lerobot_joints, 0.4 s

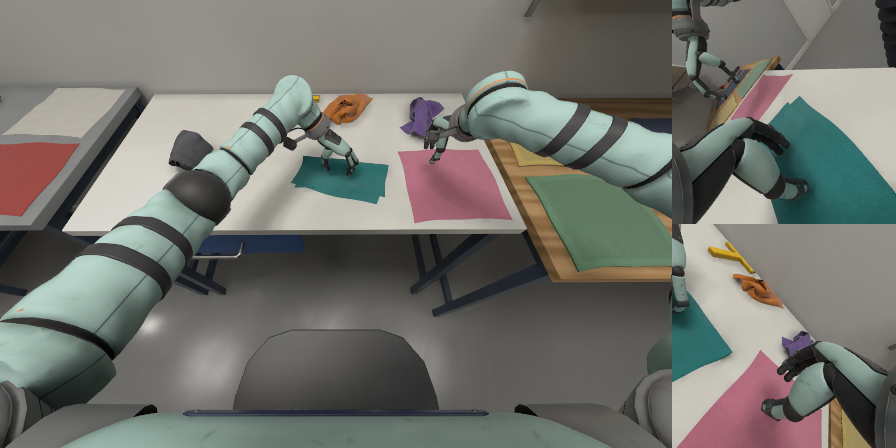R joints 70 67 -56 108 78 -84 84, 576 -229 925, 1 0 -100, 100 0 1, 36, tips 13 15 104, 18 63 105, 3 64 105. L joints 76 14 -34 43 110 -99 -40, 595 -7 846, 0 0 -100, 19 98 0, 46, tips 13 -10 104, 18 -69 105, 3 -69 105. Torso joints 203. Base. Head 0 50. Camera 160 -1 1306, 50 0 -87, 0 -100 0
{"right_j1.pos": 70.3, "right_j2.pos": 67.2, "right_j3.pos": -56.0, "right_j4.pos": 108.1, "right_j5.pos": 77.8, "right_j6.pos": -84.1, "right_j7.pos": 84.2, "right_grip.pos": 45, "right_thumb_x.pos": 13.0, "right_thumb_y.pos": 15.1, "right_thumb_z.pos": 104.1, "right_index_x.pos": 17.9, "right_index_y.pos": 63.5, "right_index_z.pos": 105.5, "right_middle_x.pos": 3.0, "right_middle_y.pos": 64.0, "right_middle_z.pos": 105.3, "left_j1.pos": 76.2, "left_j2.pos": 13.7, "left_j3.pos": -33.5, "left_j4.pos": 43.2, "left_j5.pos": 110.0, "left_j6.pos": -99.0, "left_j7.pos": -39.9, "left_grip.pos": 57, "left_thumb_x.pos": 12.6, "left_thumb_y.pos": -10.3, "left_thumb_z.pos": 104.4, "left_index_x.pos": 18.2, "left_index_y.pos": -68.8, "left_index_z.pos": 105.5, "left_middle_x.pos": 3.4, "left_middle_y.pos": -68.7, "left_middle_z.pos": 105.4, "t1.pos": 202.6, "forward.pos": 0.0, "left.pos": 0.0, "turn_left.pos": 0.0, "pan.pos": 0.0, "tilt.pos": 50.0}

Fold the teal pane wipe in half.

{"right_j1.pos": 70.3, "right_j2.pos": 67.2, "right_j3.pos": -56.0, "right_j4.pos": 108.1, "right_j5.pos": 77.8, "right_j6.pos": -84.0, "right_j7.pos": 84.2, "right_grip.pos": 45, "right_thumb_x.pos": 12.9, "right_thumb_y.pos": 15.1, "right_thumb_z.pos": 104.1, "right_index_x.pos": 17.9, "right_index_y.pos": 62.7, "right_index_z.pos": 105.4, "right_middle_x.pos": 3.0, "right_middle_y.pos": 64.0, "right_middle_z.pos": 105.3, "left_j1.pos": 75.3, "left_j2.pos": 12.5, "left_j3.pos": -33.8, "left_j4.pos": 42.0, "left_j5.pos": 108.7, "left_j6.pos": -97.6, "left_j7.pos": -42.5, "left_grip.pos": 57, "left_thumb_x.pos": 12.7, "left_thumb_y.pos": -10.1, "left_thumb_z.pos": 104.4, "left_index_x.pos": 18.2, "left_index_y.pos": -69.0, "left_index_z.pos": 105.5, "left_middle_x.pos": 3.4, "left_middle_y.pos": -68.1, "left_middle_z.pos": 105.4, "t1.pos": 202.6, "forward.pos": 0.0, "left.pos": 0.0, "turn_left.pos": 0.0, "pan.pos": 0.0, "tilt.pos": 50.0}
